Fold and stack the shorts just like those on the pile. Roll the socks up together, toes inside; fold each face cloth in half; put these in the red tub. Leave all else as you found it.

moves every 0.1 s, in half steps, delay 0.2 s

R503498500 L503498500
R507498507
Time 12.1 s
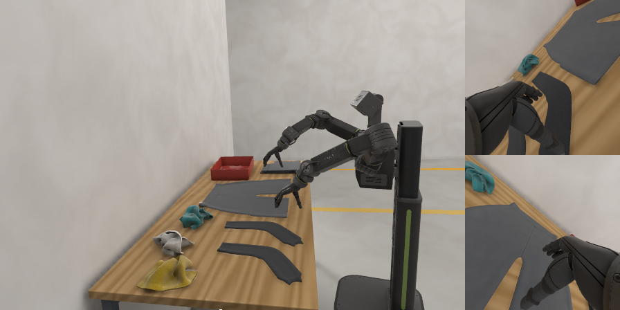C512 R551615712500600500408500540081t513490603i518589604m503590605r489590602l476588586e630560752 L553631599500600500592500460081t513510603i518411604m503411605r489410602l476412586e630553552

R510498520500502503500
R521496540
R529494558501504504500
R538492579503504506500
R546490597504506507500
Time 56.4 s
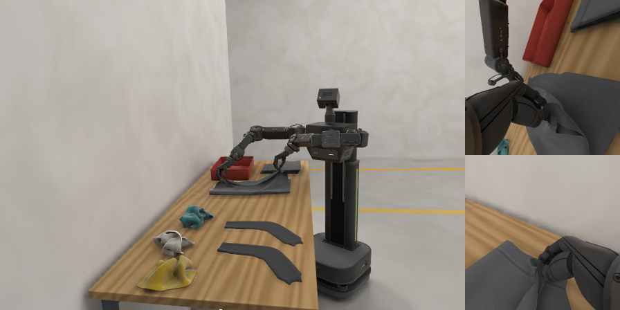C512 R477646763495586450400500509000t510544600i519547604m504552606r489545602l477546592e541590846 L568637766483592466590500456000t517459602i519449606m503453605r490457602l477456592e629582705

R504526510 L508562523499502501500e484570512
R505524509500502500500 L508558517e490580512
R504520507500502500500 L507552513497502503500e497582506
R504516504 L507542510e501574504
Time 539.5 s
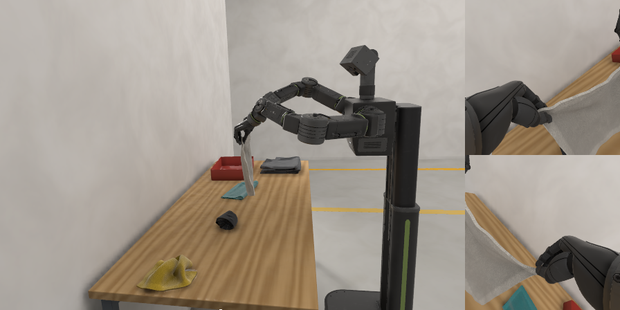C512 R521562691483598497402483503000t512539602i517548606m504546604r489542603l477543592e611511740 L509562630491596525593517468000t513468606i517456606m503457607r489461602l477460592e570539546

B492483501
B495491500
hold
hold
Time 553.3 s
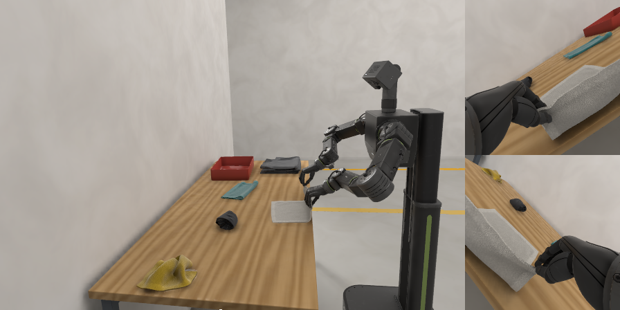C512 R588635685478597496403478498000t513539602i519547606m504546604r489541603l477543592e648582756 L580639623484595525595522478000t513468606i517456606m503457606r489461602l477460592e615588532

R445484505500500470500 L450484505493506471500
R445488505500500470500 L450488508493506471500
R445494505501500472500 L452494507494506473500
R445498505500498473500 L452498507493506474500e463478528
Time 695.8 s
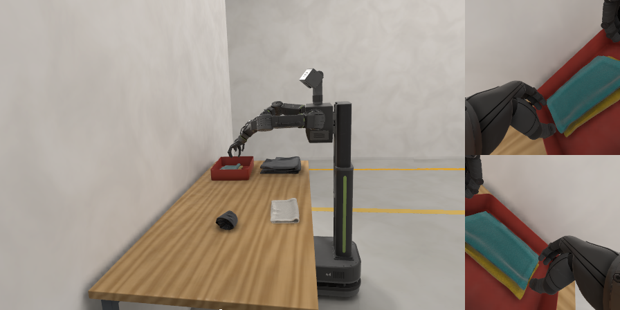C512 R508622861497600500402497518035t512516604i518563605m503563605r489564602l476566592e589554903 L500622815497600500598503482036t512485605i518436605m503436605r489436602l477435592e546559739

B487532500
B485537499
B482542499
B480546500
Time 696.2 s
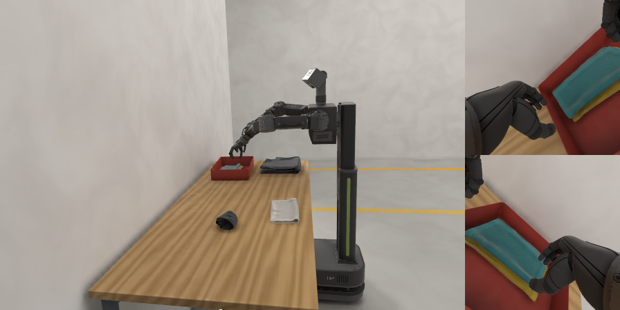C512 R511622847496600500402497518035t512516604i518563605m503563605r489564602l476566592e591554889 L503622800497600500598503482036t512485605i518436605m503436605r489436602l477435592e548559725

B479550500
B477554500
B476558500
B474561500
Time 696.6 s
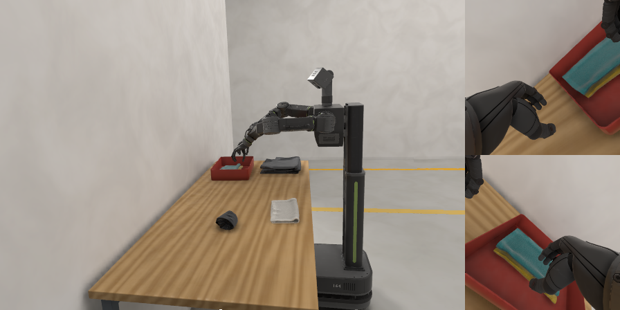C512 R515622825496600500402496518035t512516604i518563605m503563605r489564602l476566592e595554867 L507622778497600500598503482036t512485605i518436605m503436605r489436602l477435592e552559702

B473564499
B472566499
B472567499
B472568500
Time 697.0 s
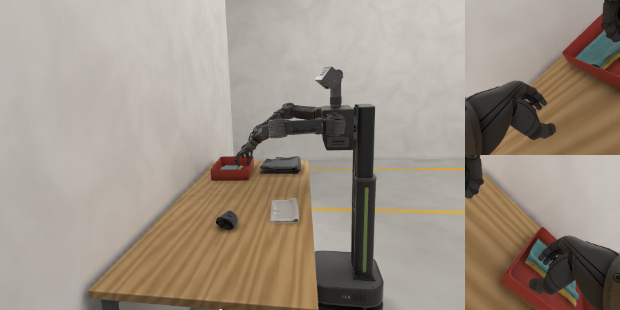C512 R520622796496600500402497518035t512516604i518563605m503563605r489564602l476566592e601554838 L512622749497600500598503482036t512485605i518436605m503436605r489436602l477435592e557559674

B471569500
B471569500
B471569499
B472568499
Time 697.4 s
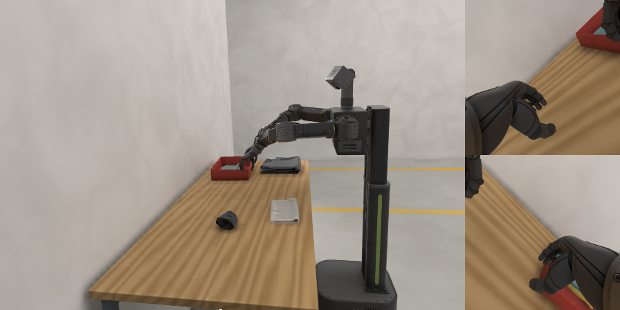C512 R526622765497600500402497518035t512516604i518563605m503563605r489564602l476566592e606554807 L517622718497600500598503482036t512485605i518436605m503436605r489436602l477435592e563559642

B472566500
B473564500
B474561500
B475558499
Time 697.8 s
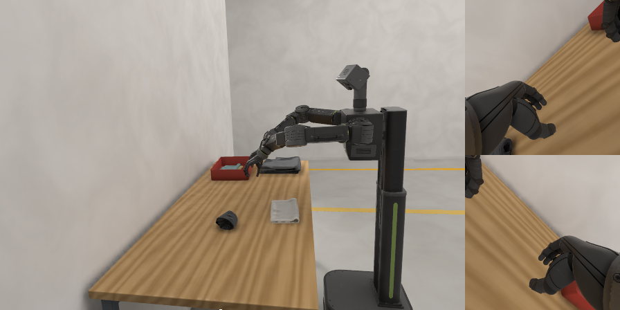C512 R531622734497600500402497518035t512516604i518563605m503563605r489564602l476566592e611554776 L522622688497600500598503482036t512485605i518436605m503436605r489436602l477435592e568559612

B477555500
B479552500
B480548500
B482543499
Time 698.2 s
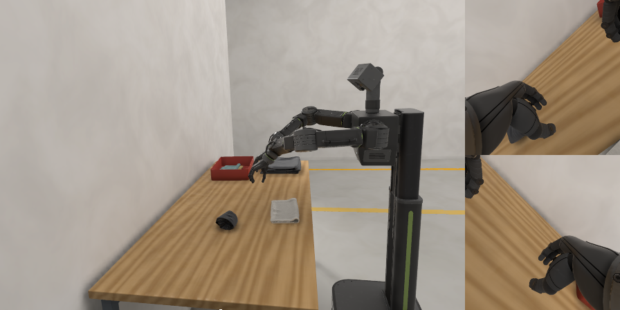C512 R535622709496600500402496518035t512516604i518563605m503563605r489564602l476566592e616554751 L527622662497600501598503482036t512485605i518436605m503436605r489436602l477435592e572559587

B484537499
B486532500
B488527500
B491522500
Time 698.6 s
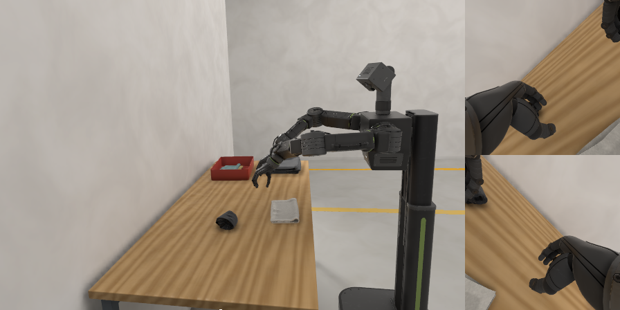C512 R539622691497600500402496518035t512516604i518563605m503563605r489564602l476566592e619554733 L530622645497600501598503481036t512485605i518436605m503436605r489436602l477435592e575559569

B494516500
B496510500
hold
hold
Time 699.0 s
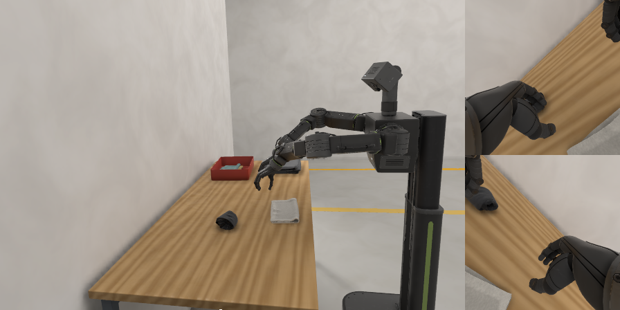C512 R540622683497600501402496518035t512516604i518563605m503563605r489564602l476566592e620554725 L531622637497600501598503481036t512485605i518436605m503436605r489436602l477435592e576559561

hold
hold
hold
hold
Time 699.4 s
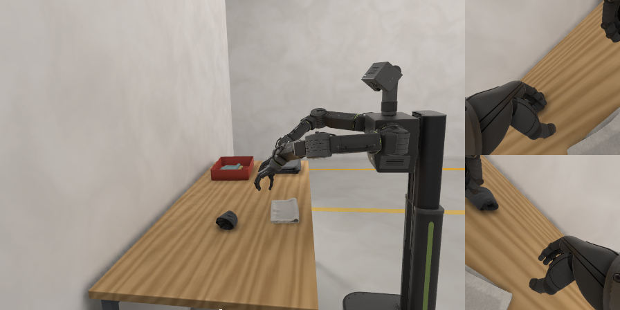C512 R540622684497600500402497518035t512516604i518563605m503563605r489564602l476566592e620554725 L531622637497600500598503481036t512485605i518436605m503436605r489436602l477435592e576559561

R510502496 L510502496
R517508495 L519508497
R529514493500500503500 L530514494500500503500
R539520489t500499500i500501500m500501500 L540520490t500501500r500499500l500499500
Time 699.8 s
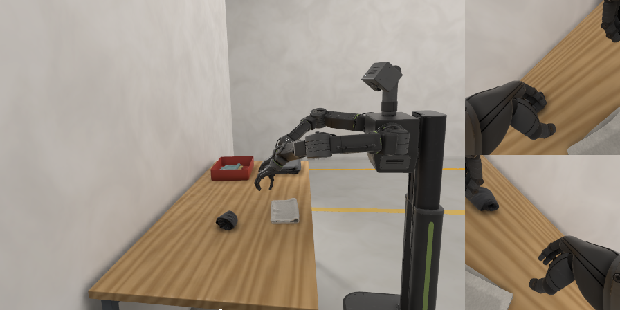C512 R541622683496600500402496518035t512516604i518563605m503563605r489564602l476566592e621554726 L532622637497600500598503481036t512485605i518436605m503436605r489436602l477435592e576559561

R550524486501498504500 L552526485501498504500
R560530485 L562530484
R566534483501498504500 L566534483501498504500
R566536483r500501500l500501500e515518516 L569534483i500499500m500499500e502514487
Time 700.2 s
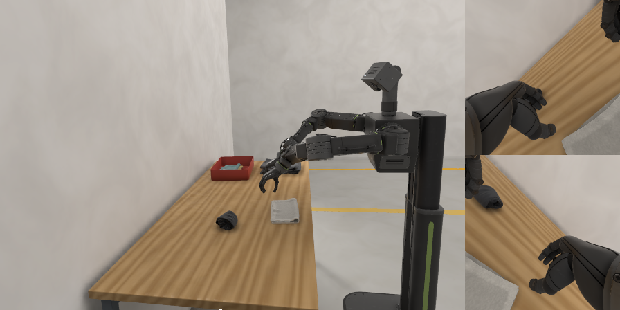C512 R547626682494600501402494518037t512515604i518564605m503564605r489564602l476566592e623556728 L539626635495600501598505482036t512485604i518436605m503436605r489436602l477434592e577561558

R567536482501498504500 L570536482501498504500e503518489
R567536482 L571536483e502510496
R567534482501498504500 L570536482500498503500e500502503
R567536482 L569534483500498503500l500499500e497490508
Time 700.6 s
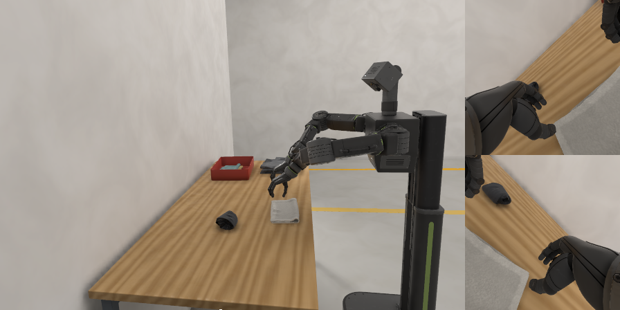C512 R557632679492600501402492517037t512515604i518564605m503564605r489565602l476566592e625559731 L549632633492600501598508483037t512485604i518436605m503435605r489436602l477434592e577564556

R562532484 L564532484e497494508
R556528487500500503500 L556528487500500503500e498506507
R544522489 L546522488500500503500e498504507
R534516490 L534516490e500504511
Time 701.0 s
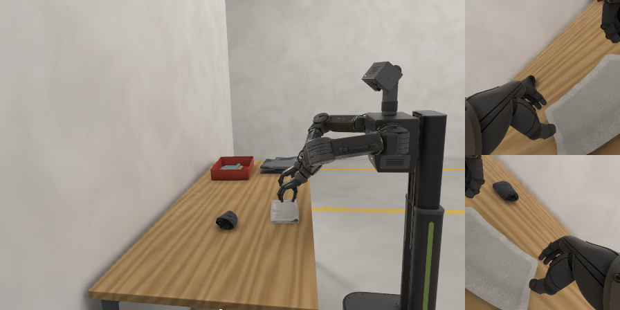C512 R567637677490600502402490516037t512515604i518564605m503564605r489565602l476566592e628563733 L559637630491600501598510484037t512485604i518436605m503435605r489436602l477433592e577563557

R523510492 L521510494e498498507
Le498496504
hold
hold
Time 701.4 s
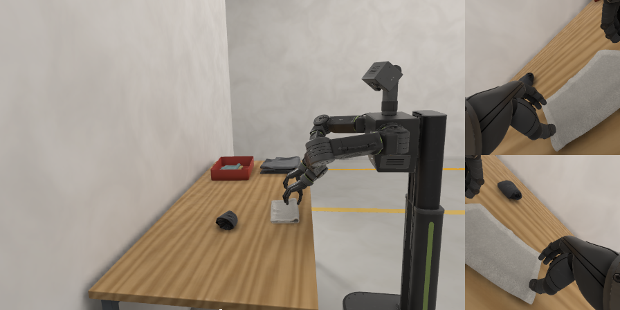C512 R571639676490599502402490517037t512515604i518564605m503564605r489565602l476566592e628565733 L563639629490599502598511484037t512485604i518436605m503435605r489436602l477433592e577563558

hold
R503502500501498501500 L504502499
R504508499 L506506497501498501500
R507514499 L509514498
R509518498 L510518496
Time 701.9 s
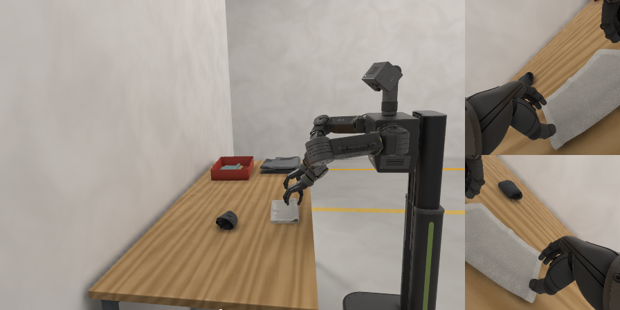C512 R571640676490599502402489516037t512515604i518564605m503564605r489565602l476566592e628566733 L564640629490599502598510484037t512485604i518436605m503435605r489436602l477433592e577564559

R510524496500498503500 L513524496500498503500
R510528496501498504500 L513528496
R510532496 L513532496501498504500
R510536496501498504500 L511536498
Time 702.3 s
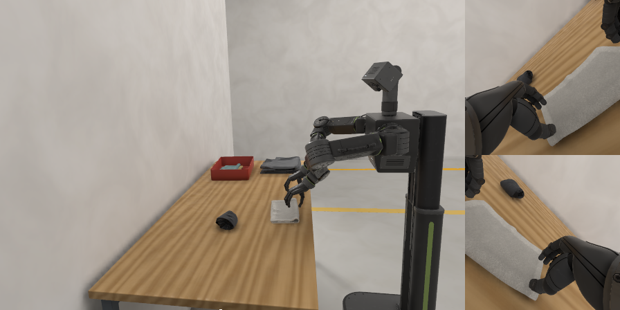C512 R572643675488599502402488515037t512515604i518564605m503564605r489565602l476566592e628568733 L565643629489599502598512485037t512485604i518436605m503435605r489436602l477433592e577567559

R509536498 L509536498501500504500
R507536499e496522493 L506536497e502524511
R504536499e495520491 L504536499500500503500e501520513
R503536500e493520490 L504536499
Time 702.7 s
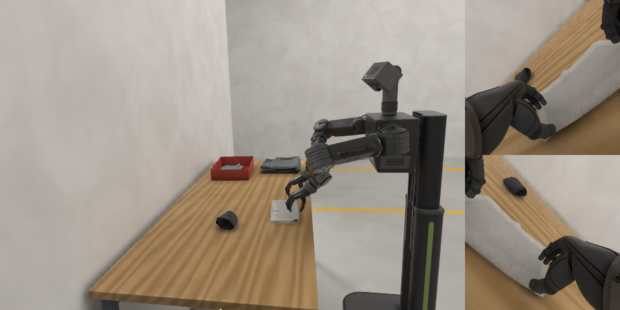C512 R573649675487599502402487514037t512515604i518564605m503564605r489565602l476566592e628572732 L566649629487599502598513485037t512485604i518436605m503435605r489436602l477433592e577571561

R501532499e495520491 L503534500
R501528499e497518494 L501528499
R501522499e496514493 L501522499
R501516499 L501516499
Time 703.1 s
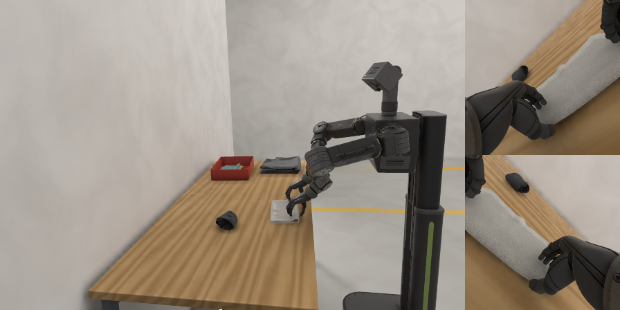C512 R573654675487599502402487514037t512515604i518564605m503564605r489565602l476566592e628575731 L566654629486599502598514485037t512485604i518436605m503435605r489436602l477433592e577574562

R501510499 L501510499
hold
hold
hold
